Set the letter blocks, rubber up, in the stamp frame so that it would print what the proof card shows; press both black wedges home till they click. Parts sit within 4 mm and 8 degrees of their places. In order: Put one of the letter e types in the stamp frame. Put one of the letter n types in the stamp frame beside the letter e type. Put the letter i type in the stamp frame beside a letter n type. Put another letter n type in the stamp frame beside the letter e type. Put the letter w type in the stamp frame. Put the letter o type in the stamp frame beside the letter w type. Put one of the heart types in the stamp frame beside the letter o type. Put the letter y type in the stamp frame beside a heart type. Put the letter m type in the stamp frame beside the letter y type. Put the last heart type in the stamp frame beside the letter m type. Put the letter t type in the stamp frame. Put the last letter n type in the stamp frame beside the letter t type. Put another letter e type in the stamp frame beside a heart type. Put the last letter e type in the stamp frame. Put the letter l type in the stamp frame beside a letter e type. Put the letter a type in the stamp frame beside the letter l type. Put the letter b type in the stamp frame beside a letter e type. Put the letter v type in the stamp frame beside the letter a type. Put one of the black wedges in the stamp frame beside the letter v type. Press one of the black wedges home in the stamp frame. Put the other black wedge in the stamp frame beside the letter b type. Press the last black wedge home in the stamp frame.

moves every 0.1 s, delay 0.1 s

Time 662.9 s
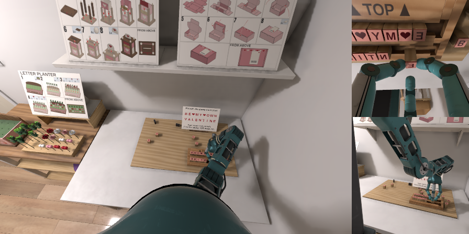C550 R557693326501594467582480446025t500482652i517510653m478513653e531635283

hold
hold
R500500500500500499500
R499502500500501498500
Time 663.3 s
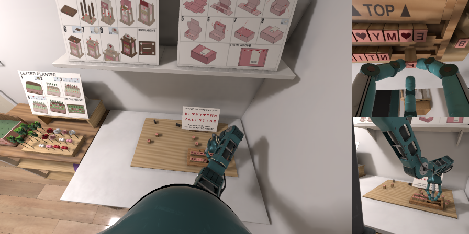C550 R556694326502594467582479446025t500482652i517510653m478513653e531635283

R499503500499501498500
R499503500499501499500
R500503500
R500502499499500500500
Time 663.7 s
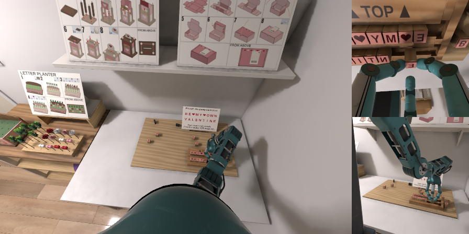C550 R556695326503594466581477445025t500482652i517510653m478513653e530636283

R500502500497500500500
R500504502494500501500
R500505503492500501500
R500505503493500501500
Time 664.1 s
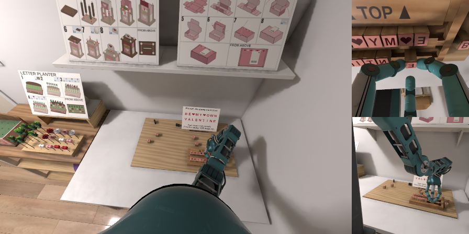C550 R556696327502591458581474447025t500482652i517510653m478513653e532632287

R500504503496500500500
hold
hold
hold
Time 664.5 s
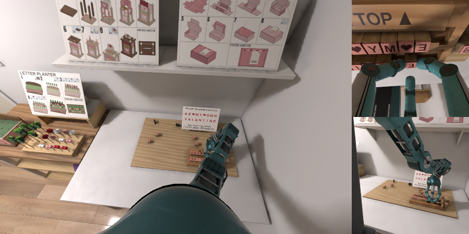C550 R556697327502589455581472448025t500482652i517510653m478513653e533630290

hold
Rt500496499i503502500
hold
Rt500496499i503502500
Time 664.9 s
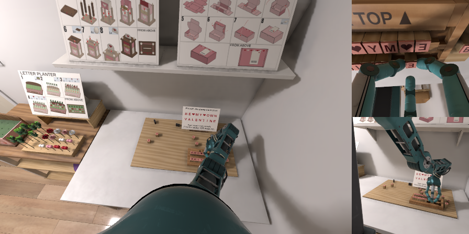C550 R556697327502589455581472448029t500479651i519511653m478513653e533630290

Rt500495500
Rt500497501
Rt500499501i500500499
hold
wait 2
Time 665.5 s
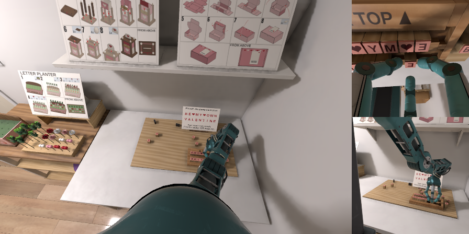C550 R556697327502589455581472448032t500476652i520511652m478513653e533630290

R499491500
R499482503502498501500
R500482518512486507500
R500488534521472512500
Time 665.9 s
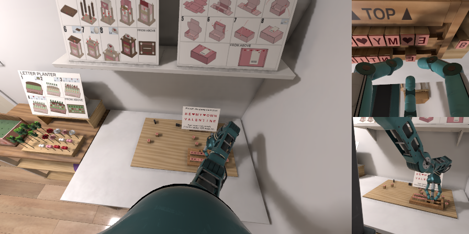C550 R556691333502594467589484458032t500476652i520511652m478513653e533630290

R498495542523462511500
R495500542520457507500
R492502538516454502500
R490501533514452498500
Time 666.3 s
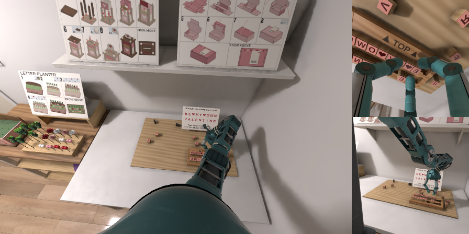C550 R554691349504600493599496510032t500476652i520512652m478513653e535620299

R489500527511452497500
R489499522509451496500
R489499518507451495500
R488499515505451495500
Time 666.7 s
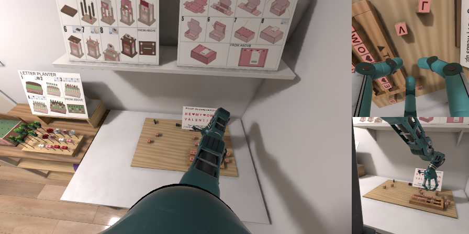C550 R549691360508599514561484578032t500476652i520512652m478513653e531614307

R488498513503451496500
R487498510501450496500
R486497509500450496500
R486497507499451496500
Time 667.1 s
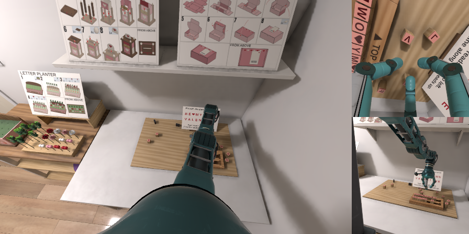C550 R544690365501598519491481598032t500476652i520512652m478513653e524614310

R486497507498451496500
R485497507497451495500
R485497506497451494500
R485498506497451494500
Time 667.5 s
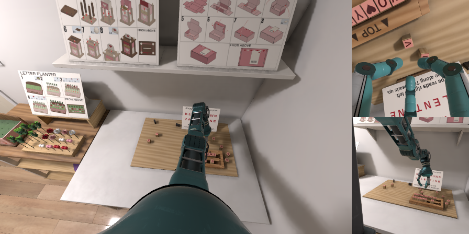C550 R538689367496599514433487573032t500476652i520512652m478513653e515619308

R485499505498451492500
R485500505499453490500
R486504504499456489500
R488507504500462489500
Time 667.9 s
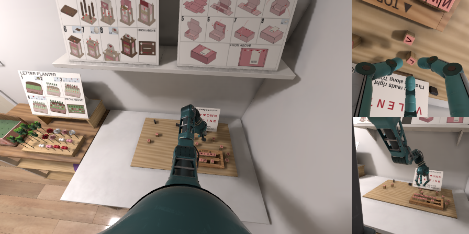C550 R532689369501600509401500512032t500476652i520512652m478513653e507628300

R493510502501477493500
R497510500501492498500
hold
R500502500
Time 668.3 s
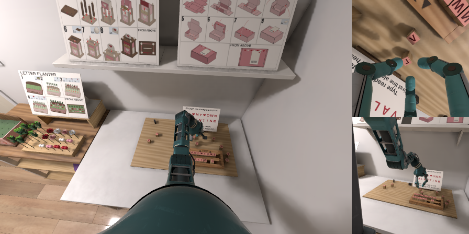C550 R530693370505599511401506491032t500476652i520512652m478513653e505632296

hold
hold
R501508501t500498500i502501500
R501516502
R501518502
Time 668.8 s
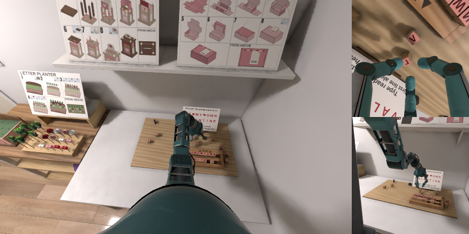C550 R531695370505599511401506492033t500476652i521512652m478513653e506631297

R500516502
R500512501
R500507500
hold
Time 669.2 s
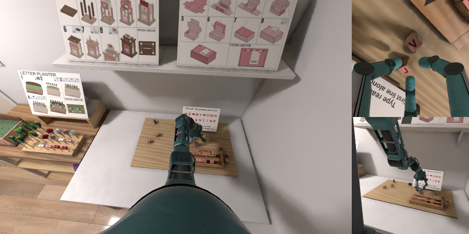C550 R531701371505599511401506492034t500475652i522513652m478513653e506630299

hold
R500500500
hold
Rt500504501m503498500
hold
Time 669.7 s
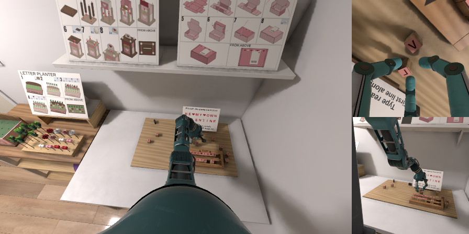C550 R531702371505599511401506492032t500476653i522513652m479512653e506630299

Rt500505500m503498500
Rt500505500m504498500
Rm504498500
Rt500502500
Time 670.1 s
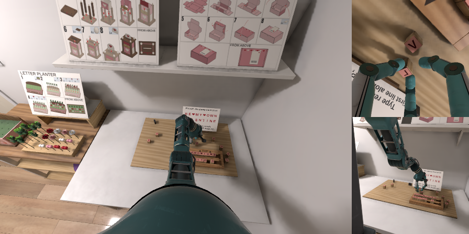C550 R531702371505599511401506492027t500481653i522513652m482510653e506630299

Rt500502499m504497499
Rt500503498m506497498
Rt500504497m506496497
Rt500505497m507496497
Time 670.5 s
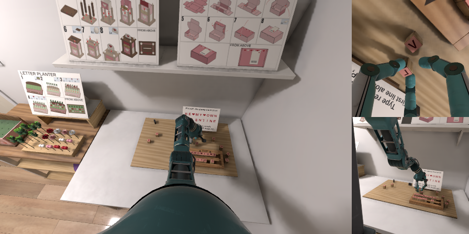C550 R531702371505599511401506492025t500481652i522513652m484509653e506630299

Rt500506497
Rt500507498
hold
R500499500
